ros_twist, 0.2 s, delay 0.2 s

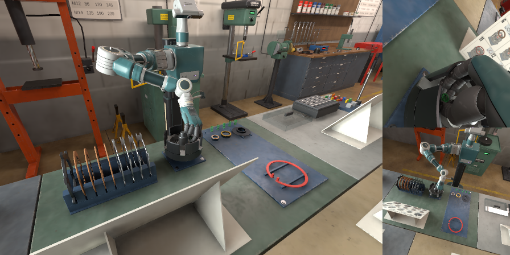R 522 -205 80, 1 -18 -98, 100 5 1, 6, tips 15 35 124, 24 56 125, 6 56 125, -10 43 56, -22 42 51. Base. Camera 1120 -559 524, -75 44 -49, 50 87 2

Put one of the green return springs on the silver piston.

twist: {linear: {x: -0.002, y: 0.002, z: 0.000}, angular: {x: 0.00, y: 0.00, z: 0.00}}
gripper: {position: 0.009}
thumb: {thumb_x: -0.001, thumb_y: -0.021, thumb_z: 0.002}
index: {index_x: 0.000, index_y: 0.011, index_z: 0.000}
middle: {middle_x: 0.000, middle_y: 0.012, middle_z: 0.000}
ring: {ring_x: 0.000, ring_y: 0.000, ring_z: 0.000}
little: {little_x: 0.000, little_y: 0.000, little_z: 0.000}
cmd_vel: {linear: {x: 0.000, y: 0.000}, angular: {z: 0.00}}
